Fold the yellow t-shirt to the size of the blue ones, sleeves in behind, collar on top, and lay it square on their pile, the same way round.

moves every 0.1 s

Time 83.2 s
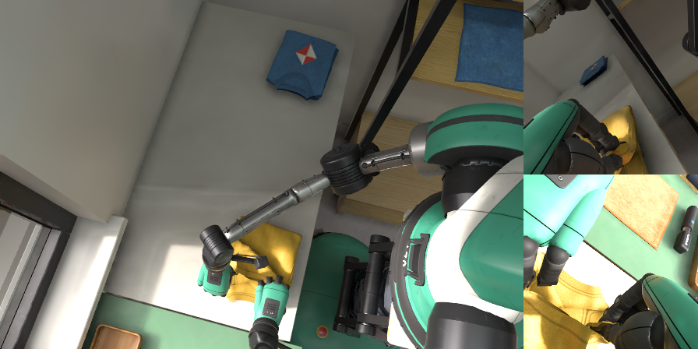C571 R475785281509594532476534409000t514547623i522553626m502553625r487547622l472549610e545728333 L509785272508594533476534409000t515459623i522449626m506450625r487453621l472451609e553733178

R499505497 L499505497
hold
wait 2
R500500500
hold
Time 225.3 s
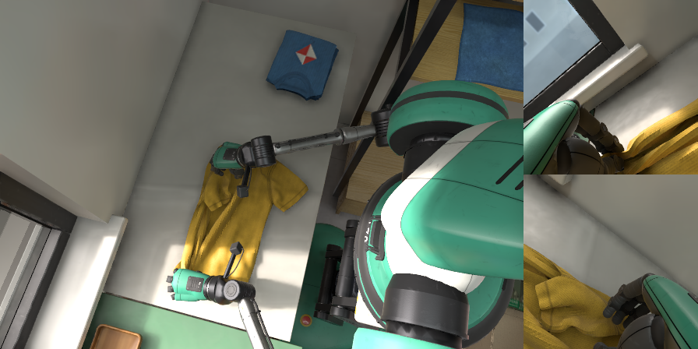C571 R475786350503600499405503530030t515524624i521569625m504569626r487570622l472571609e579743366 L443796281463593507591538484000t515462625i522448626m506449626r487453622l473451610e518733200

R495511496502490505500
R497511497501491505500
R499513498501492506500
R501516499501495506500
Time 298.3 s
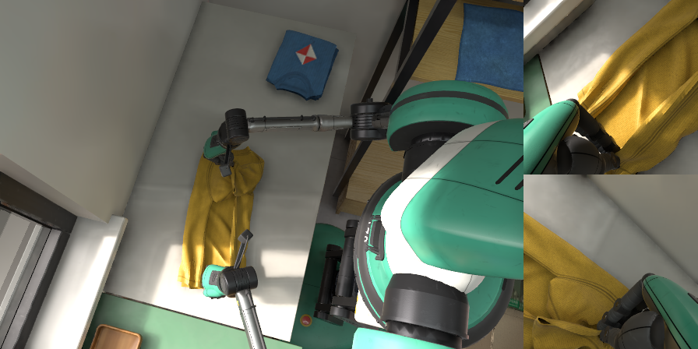C571 R474781356533594495407534515000t514543624i522549625m504551626r487547621l472549610e564740368 L476792280530595494593470479000t511458625i517446626m504445626r487453622l472451609e513727197

R490516503499493498500 L494505500499499497500
R491516503500494497500 L495506500499499497500e494499505
R491516502500495498500 L496506501499500497500
R493517501500495498500m502484492 L496506501
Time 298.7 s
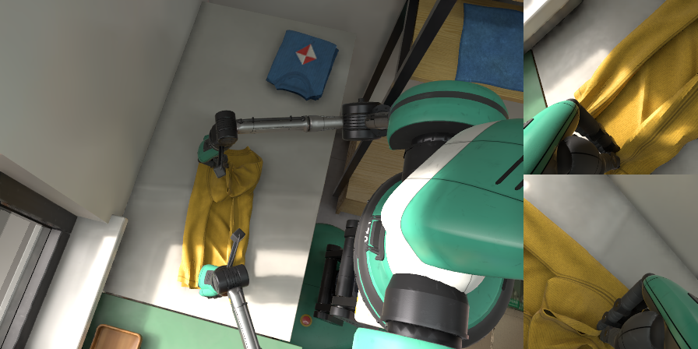C571 R470788357538593498408538507000t514543624i522549625m504551626r487547621l472549610e559739368 L474794281534594492592465480000t511458625i517446626m504445626r487453622l472451609e511727199

R494516501500495498500 L496506500500499498500
R496514501499495498500 L497505500500499498500
R497512501499496499500 L498504501499500498500
R498507501 L499502501
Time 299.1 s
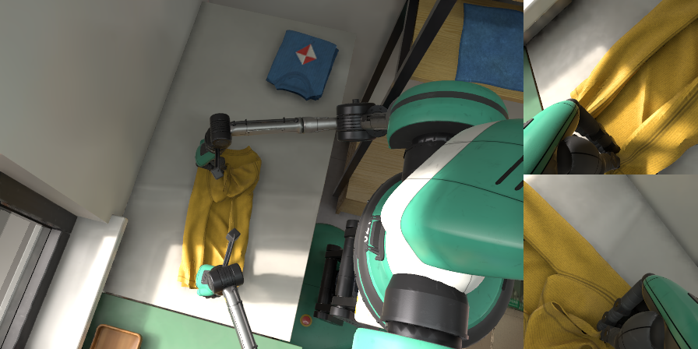C571 R469794357541591500409541500000t513544624i522549625m502551626r487547621l472549610e556738367 L472796281537593492591463481000t511458625i517446626m504445626r487453622l472451609e510728201

hold
hold
R501499499501500500500
hold
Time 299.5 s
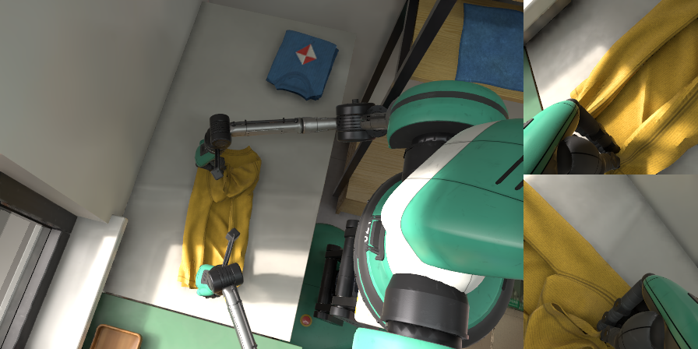C571 R469794357540592501408540500000t513544624i522549625m502551626r487547621l472549610e555738367 L472796281536593492591463481000t511458625i517446626m504445626r487453622l472451609e510728202

R500500500
hold
hold
hold
hold
hold
hold
hold
L500500500
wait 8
R498500500500500501500 L497500500501500501500
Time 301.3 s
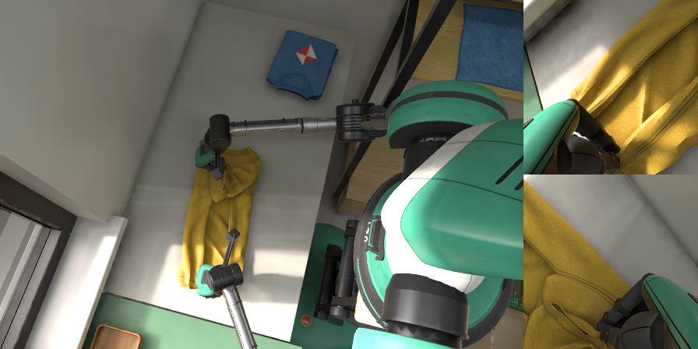C571 R468794357540592501408540501000t513544624i522549625m502551626r487547621l472549610e555738367 L472796281536593492591463481000t511458625i517446626m504445626r487453622l472451609e510728202

R496501501500500502500 L495500501501500502500
R494501501500500503500 L493500502500500503500
R494500501500500504500 L492499502501500503500
R495500501500500504500 L493499502501500503500
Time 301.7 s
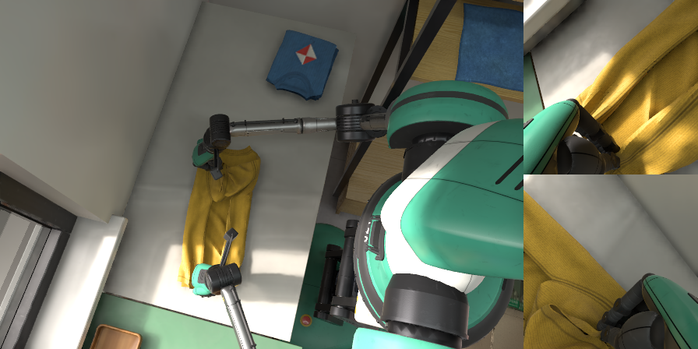C571 R466794358536593501407536501000t513544624i522549625m502551626r487547621l472549610e555738366 L469796282532594493592467480000t511458625i517446626m504445626r487453622l472451609e510728202

R496501501500500503500 L494500501500499503500
L497500501
R499500500
hold
hold
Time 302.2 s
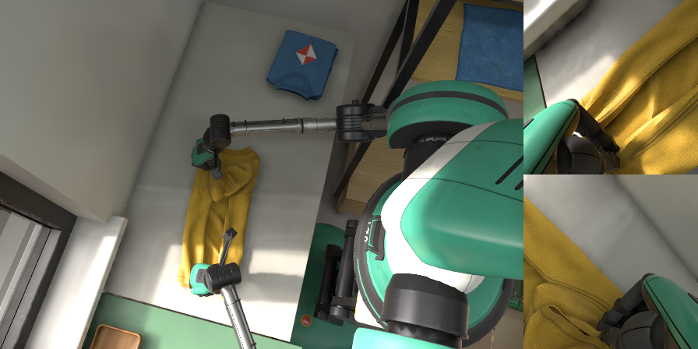C571 R465795358534594501406534501000t513544624i522549625m502551626r487547621l472549610e555739366 L468796282531595493593469481000t511458625i517446626m504445626r487453622l472451609e510728202

R500500500500500501500t508543472 L500500500501501501500t507472488m500509496
R501499500500500502500t506531483i497483491m502492494r500505501l499505500 L500500500501501503500t506482492i503512495m500504497r500495501l499495501
R501499500500500503500t503505496i500502498m501506498r499515502l499513501 L500499500500500503500t505501498i503497499m500495499r499486501l499489501
R500500500500500504500t502485500i499515500m501514499r500517500l500519500 L501499500500499503500t504514500i503487500m501489500r500483500l500483500
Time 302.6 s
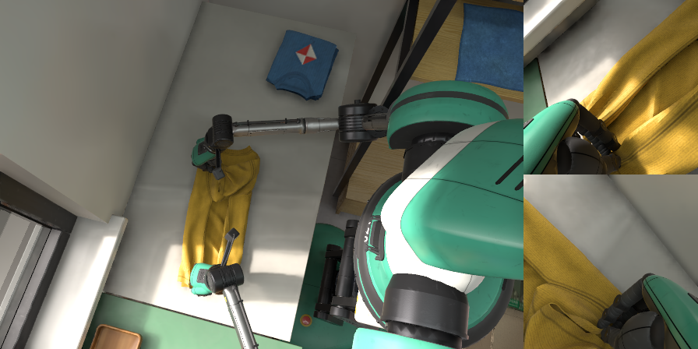C571 R465795358531595501405531500000t513544623i522553625m503556625r487557623l471558610e557739367 L467796282527596494594472480000t513459624i520444626m504442625r487444622l471443610e511728202

R500500500500500503500t502481501i499517500m501515500 L501500500501500503500t503517500i501484500m500488500
R500499500500500503500t502479502i498516500m501511501r501508499 L500500499501500503500i501489499r501491499
R500500501500500503500t500492501i499506500m501504500l501503499 L499500499501500503500t500506500i500497499m500497500l501495500
R500500501500500503500t500499500m501500500 L500500500501500503500t500501500
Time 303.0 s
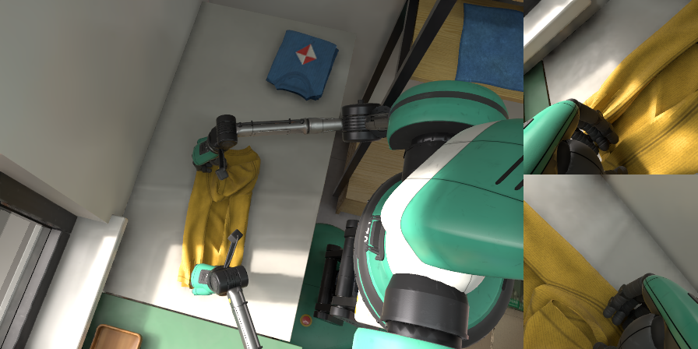C571 R464795358526596501404526500030t515524624i520569625m504568625r488567622l472569609e559740367 L467796282523597496595477480028t515474624i521432625m504432625r488432621l472431610e512728200

R500499500500500504500i500498500 L500499501500500503500
R499499501500500504500m500499500 L498499501500500504500m500501500
R497500501500500505500 L496500502501501505500
R494500501500500506500 L493500502502501506500
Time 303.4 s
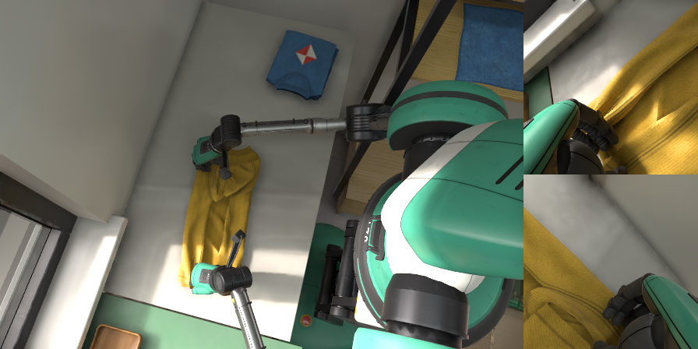C571 R463795358519598500402519500027t515526624i520567625m504567625r488568622l473570609e562740367 L466796283516599496596483479027t515474624i521432625m504433625r488432621l473430610e512729200

R491500502500500507500 L490500502501500506500
R489500503500500507500 L489500502501500506500
R490500503500500506500 L489500503501501506500
R490499503500500506500 L490500502501501505500
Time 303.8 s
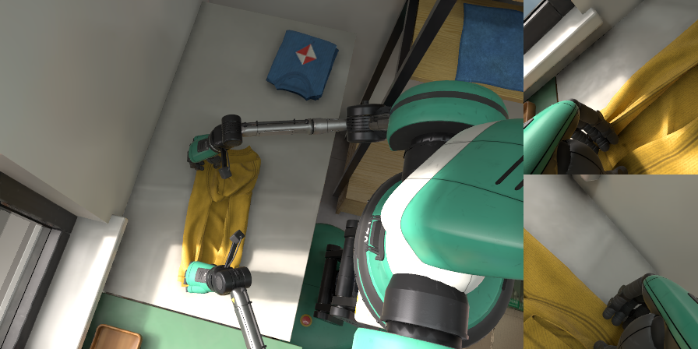C571 R458795359510600500400510500027t515526624i520567625m504567625r488568622l473570609e562741367 L461796284507600498597492478027t515474624i521432625m504433625r488432621l473430610e513729201

R491499503500499505500 L491500501501501505500
R493498503500498503500 L493498500501502504500
R494495503500497502500 L495495500501504502500
R494492503500495500500 L495492500501505501500
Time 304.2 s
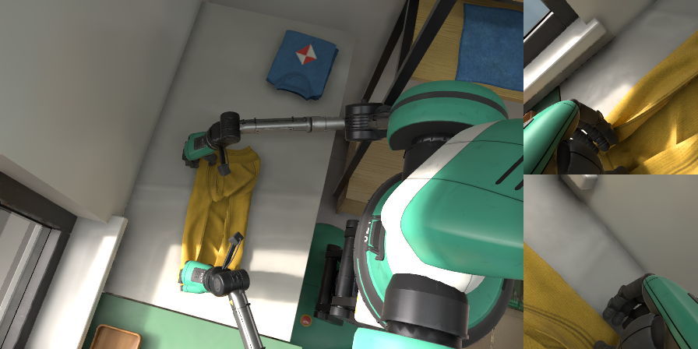C571 R455793361506600501400506496027t515526624i520567625m504567625r488568622l473570609e561740368 L457795284503600499596497474027t515474624i521432625m504433625r488432621l473430610e512729200

R494488504500495499500 L495489499501505501500
R495485504500495499500 L495486499500505501500
R495483504500495499500 L495483499500505501500
R496481505500495499500 L496481499501505501500e494489492
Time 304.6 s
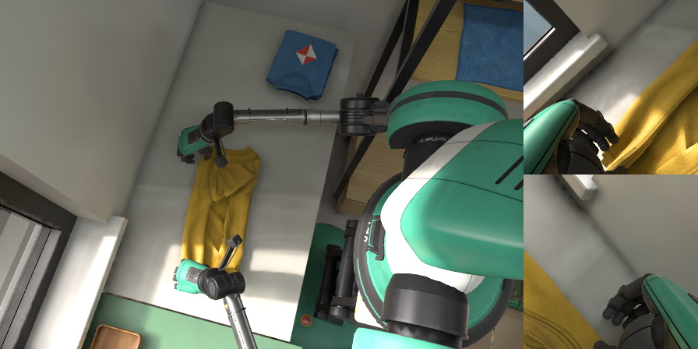C571 R453787363507600502401507488027t515526624i520567625m504567625r488568622l473570609e558738370 L455789284501600500594499466027t515474624i521432625m504433625r488432621l473430610e511726198

R496479505500495499500 L497479498500505501500
R497479505500495499500 L499479498500505501500
R498487503 L499487498
hold
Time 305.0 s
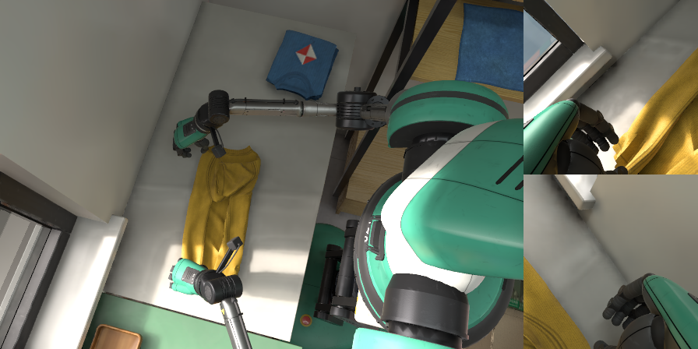C571 R452780364508600502402509483027t515526624i520567625m504567625r488568622l473570609e555735373 L455782283500600500592500461027t515474624i521432625m504433625r488432621l473430610e509722194

hold
hold
hold
R501500502500497500500t500497500i501504500m500504500r500504500l500504500 L505497507500504500500t500503500i500497500m500496500r500497500l500497500
R502499503500495500500t500495500i501505500m500505500r500505500l500505500 L510495513500507500500t500507500i500493500m500493500r500493500l500493500
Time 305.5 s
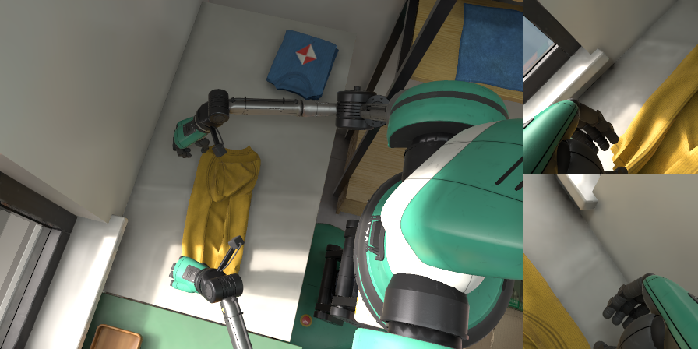C571 R452780365508600503402509480030t515524624i521569625m504569625r488570622l473572609e555735373 L456781285500600500591500458030t515476624i521431625m504431625r488430621l473428610e509722195

R502499504500494500500i500504500 L512493516500508500500
R502500503500494499500t500498500 L513493517500509500500
R502500503500493499500 L513493519500511500500t500501500
R502499504500492500500 L514492520500511500500
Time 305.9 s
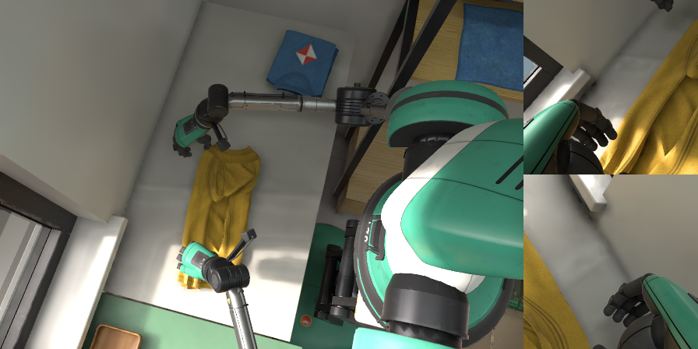C571 R453780366509600503405510470036t515521624i521572625m504572625r488573622l473574609e555734375 L462778293500600500583500445040t515481624i521425625m504426625r488425621l473423610e507722197

R502499504500492500500 L514492521500511500500
R503499504501491499500 L515493523500512500500
R503500504501491499500 L516494524501513500500e491498511
R503501504500491499500 L516494525501514500500e491498512
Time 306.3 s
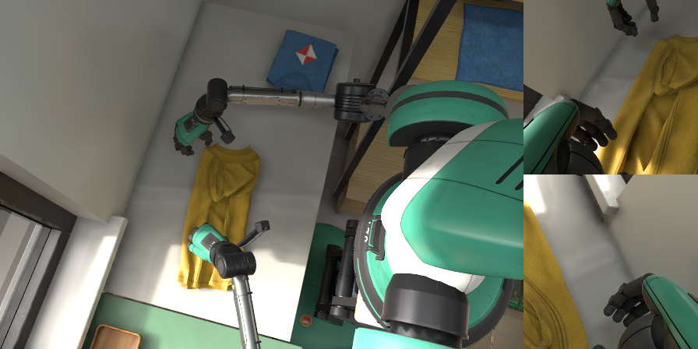C571 R454780368510599506410511458036t515521624i521572625m504572625r488573622l473574609e554732377 L469776303500600500572500430040t515481624i521425625m504426625r488425621l473423610e505722201

R503500504500490499500 L515494526500514499500
R502499504500490499500 L515495526500514499500
R502500504500490499500 L515496527500514500500
R503500503500490499500 L515497528500514500500
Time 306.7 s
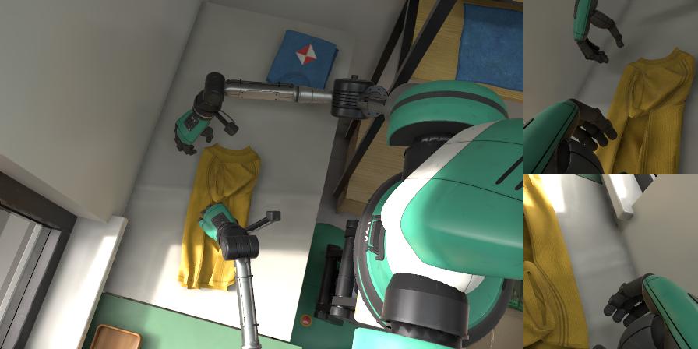C571 R455780370510599508418513445036t515521624i521572625m504572625r488573622l473574609e552730378 L475774314500600499555500416040t515481624i521425625m504426625r488425621l473423610e501723208

R503500503501490499500 L514497528501515500500
R503501503500490500500 L513498529501514500500
R503501503499490501500 L513500531501512500500
R502501503498491501500 L514501533501511500500
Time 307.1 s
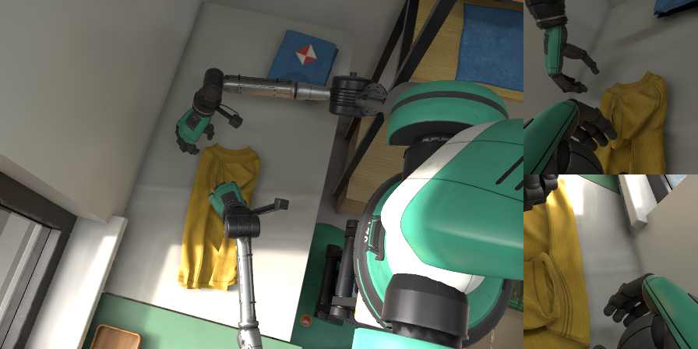C571 R456781371509599509427512433036t515521624i521572625m504572625r488573622l473574609e551729379 L481774328500600500537500407040t515481624i521425625m504426625r488425621l473423610e498723219

R503501503498491502500 L513502535501510500500
R503502503498491502500 L513504536501509500500e496499532
R504503504498492501500 L513504537501509500500
R503503503497492502500 L512505537501510500500
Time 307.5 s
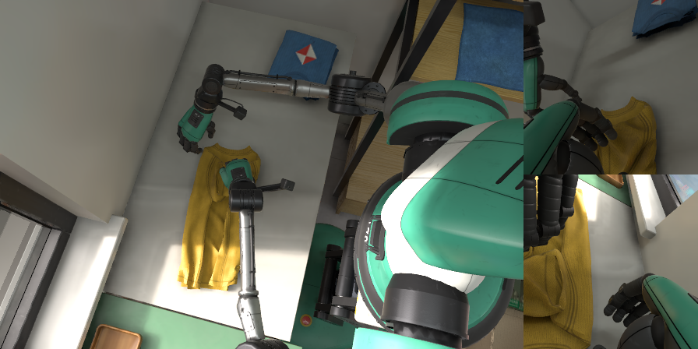C571 R458782373506600506436508423036t515521624i521572625m504572625r488573622l473574609e550728380 L487775344500600501523501403040t515481624i521425625m504426625r488425621l473423610e497723233

R503504503497492502500 L512506535502510500500
R502504502498491502500 L511506532502509501500
R502505502498491502500 L509506529501509501500
R502505501498492501500 L507507526501509500500
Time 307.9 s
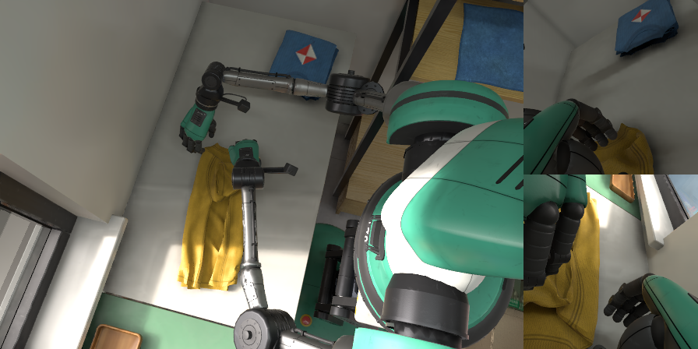C571 R459784374502600503447504415036t515521624i521572625m504572625r488573622l473574609e549727380 L492778357500600502508502400040t515481624i521425625m504426625r488425621l473423610e499722247

R502505501498493501500 L506507522502508500500
R501505501498493501500 L505507517502508500500e501493518
R501505501499493502500 L504507512501507500500e498490515
R501506501499495501500 L502506508500505501500e499492511
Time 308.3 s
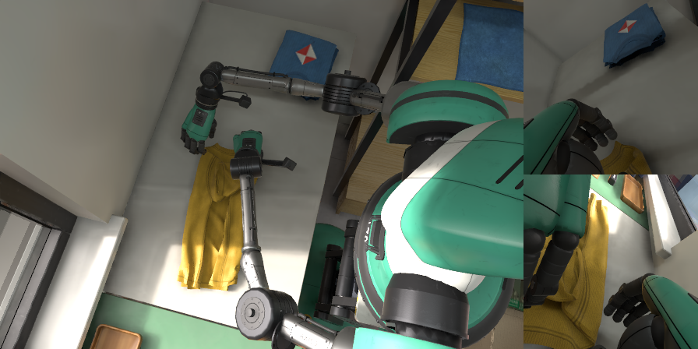C571 R459787374500600501456501410036t515521624i521572625m504572625r488573622l473574609e547726379 L494782364500600503497503400040t515481624i521425625m504426625r488425621l473423610e500719256

R501508501499497500500 L501507505500503501500e501497508
R500508501 L502508504
R500508500499500501500 L501508503
R500508500 L501508502499500500500
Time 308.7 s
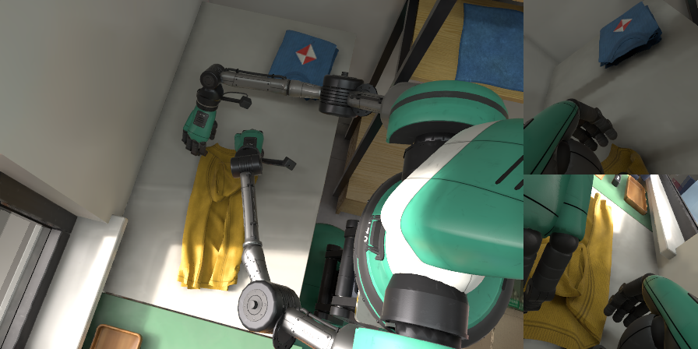C571 R459790374499600499458499409036t515521624i521572625m504572625r488573622l473574609e545726378 L494785366500600503495503400040t515481624i521425625m504426625r488425621l473423610e501719259

R501509500 L501508501
R500507500 L501507500
R500505500
R500501500
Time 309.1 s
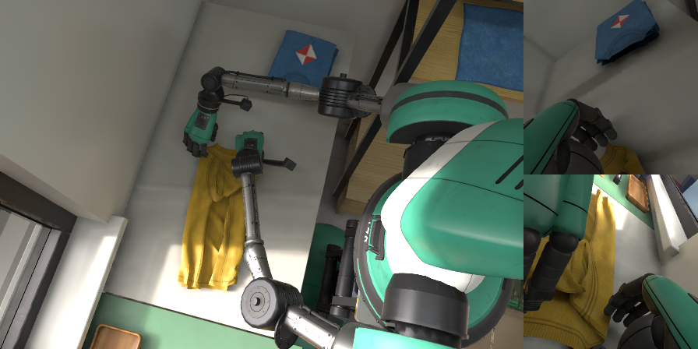C571 R459793375499600499458499409036t515521624i521572625m504572625r488573622l473574609e544726377 L494788366500600502495502400040t515481624i521425625m504426625r488425621l473423610e502720260

hold
hold
hold
R500501500499500500500 L500502501
R500502500 L499505501499500500500
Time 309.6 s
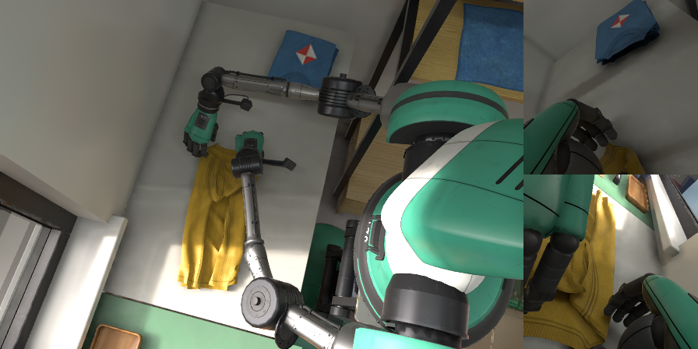C571 R459793375499600498458498409036t515521624i521572625m504572625r488573622l473574609e544726377 L494788367500600502495502400040t515481624i521425625m504426625r488425621l473423610e502720261

R500503500499500501500 L500506500
R500503501499500501500 L500507500499500500500
R501504501498500501500 L500508500498500500500
R500503500 L500508501
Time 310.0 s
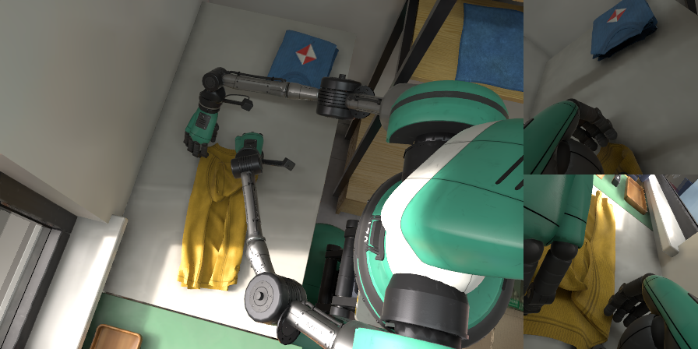C571 R459795375498600496458496409036t515521624i521572625m504572625r488573622l473574609e543726376 L494792367500600499495499400040t515481624i521425625m504426625r488425621l473423610e504720263

R500504500498500501500 L500508501499500500500
R500504501 L500508500499500500500
R500503501499501501500 L500508501499500500500
R500503501499501501500 L500507501499500500500
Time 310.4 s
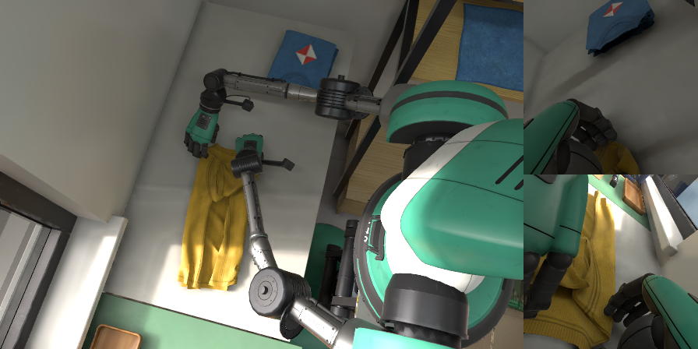C571 R459797375496600494457493410036t515521624i521572625m504572625r488573622l473574609e543726376 L494795367500600498495498400040t515481624i521425625m504426625r488425621l473423610e506720265

R501503501499500500500 L500506500499500500500
R500502500499499500500 L500505500499500500500
hold
hold
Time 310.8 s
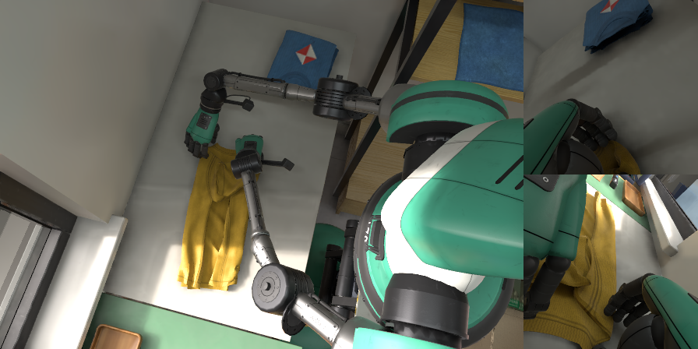C571 R459797375496600493458492410036t515521624i521572625m504572625r488573622l473574609e541725375 L494797367500600497495497400040t515481624i521425625m504426625r488425621l473423610e508720267

L500500500
R501500500
hold
R500501500 L500501500
R500502500 L500502500
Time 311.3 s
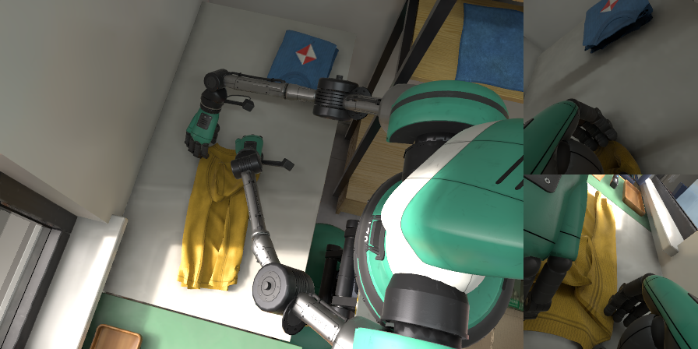C571 R459798375496600493458492410036t515521624i521572625m504572625r488573622l473574609e541725375 L494797367500600497495497400040t515481624i521425625m504426625r488425621l473423610e508720267

R500503499 L500502500
R500503499 L500502500
R500502499 L501503499
R500502500 L501503499
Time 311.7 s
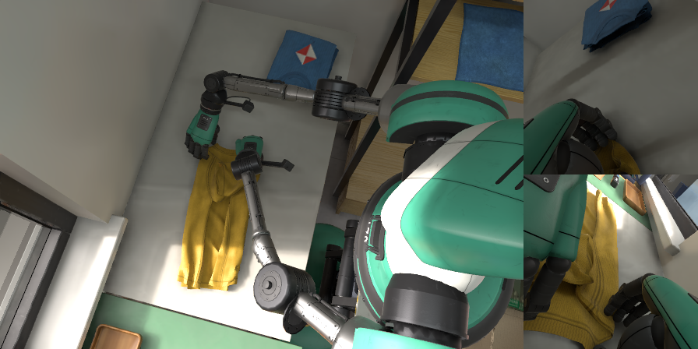C571 R459799375496600493458492410036t515521624i521572625m504572625r488573622l473574609e541725375 L494799367500600497495497400040t515481624i521425625m504426625r488425621l473423610e508721268

R500503500 L500503500
L500502500
hold
R500502500
L500502500
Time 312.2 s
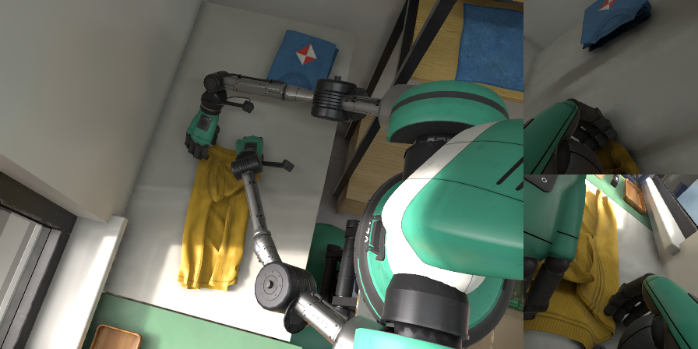C571 R459799375496600493458492410036t516521624i521572625m504572625r488573622l473574609e540725374 L494799367500600497495497400040t515481624i521425625m504426625r488425621l473423610e509721268

Rm500501500
R501503500
Rt499501501 L499502499
Lm500499500
hold
R500503500
R500503500501500500500t499500500
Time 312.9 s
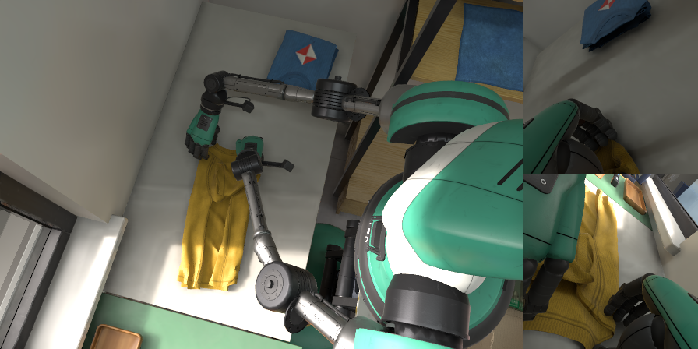C571 R459799375496600493458492410036t515522625i521572625m504573625r488573622l473574609e540725374 L494799367500600497495497400041t515481624i521425625m504425625r488425621l473423610e509721268

R500503499502500499500 L499503499501500500500
R500502499502500498500
R500502500502500499500t499500499 L500503499501500500500
Lt501499500
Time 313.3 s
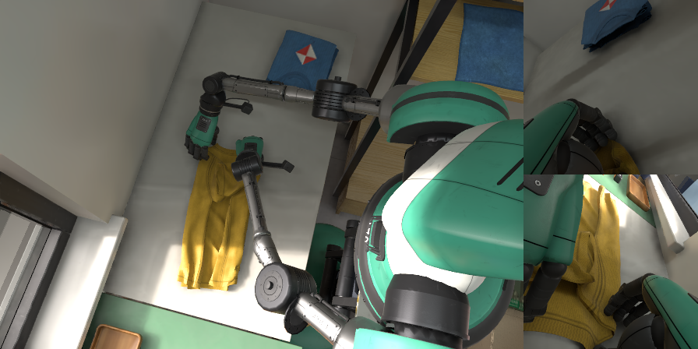C571 R459799375498600497458496409036t515522625i521572625m504573625r488573622l473574609e540725374 L494799367500600498495498400041t515481624i521425625m504425625r488425621l473423610e509721268

R500502500501500499500
hold
Rm499499500
Rt501500500i501501501 L499502500
hold
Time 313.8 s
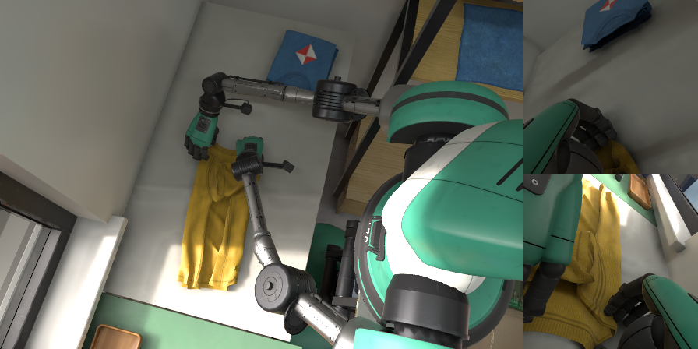C571 R459799375498600497458497409035t515522624i521572625m503572625r488573622l473574609e540725374 L494799367500600498495498400041t515481624i521425625m504425625r488425621l473423610e509721268

hold
R501502501t500502500i500498500m501497500r500497500l500497500 Lt501497500i500502500m500502500r500502500l500501500
Rt500504500i500495500m501495500r500495500l500494500 Lt500495500i500504500m500504500r500504500l500503500
Ri500494500r500495500 L500503499i500504500m500504500r500504500
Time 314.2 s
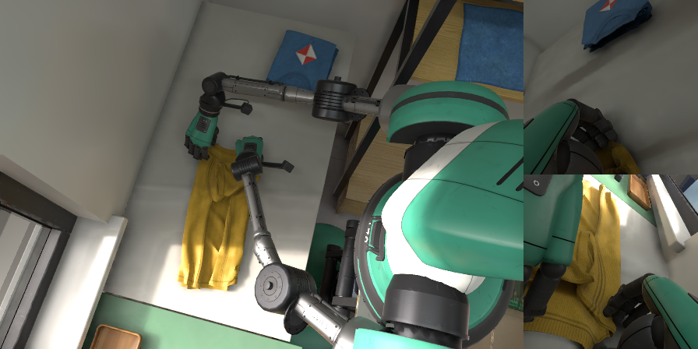C571 R459799375498600497458497409030t515524624i521569626m504568625r488569622l472570609e540725374 L494799367500600498495498400037t515480624i521428625m504428625r488428621l473425610e509721268

R501503501t500503500i500494500m500495500r500495500l500495500 Li500504500m500504500r500504500l500503500
Rt500503500i500494499m500495500r500495500l500495500 L500502500t500495500i500504500m500504500r500504500l500504500
Rt500503500i500493499m500495500r500495500 Li500504500m500504500r500504500
Rt500503500i500494500m500495500r500495500l500495500 Lt500495500i500504500m500504500r500504500l500504500
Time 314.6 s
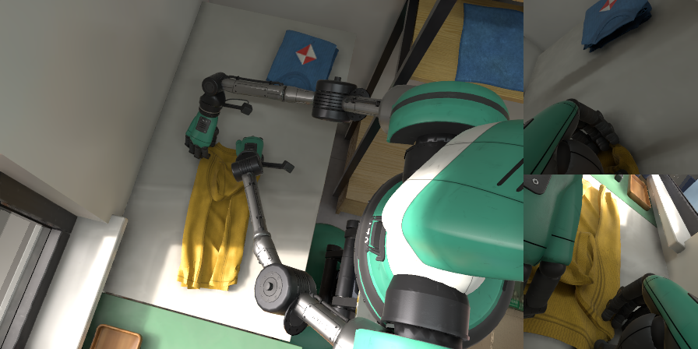C571 R459799374498600497458497409020t515528624i521563625m504562625r488563622l472564609e540725374 L494799367500600498495498400030t514477625i521433625m504433625r488433621l472429610e509721268

Rt500504500m500495500r500495500l500496500 Lt500495500i500504500m500504500r500504500l500505500
Ri500494500m500495500r500495500l500496500 Lt501494500i500504500m500504500r500504500l500505500
Rt500504500i500493499m500495500r500495500l500496500 Lt501494500i500504500m500505500r500504500l500506500
Rt499504500i500493499m500495500r500495500l500496500 Lt501493499i500505500m500505500r500504500l500506500
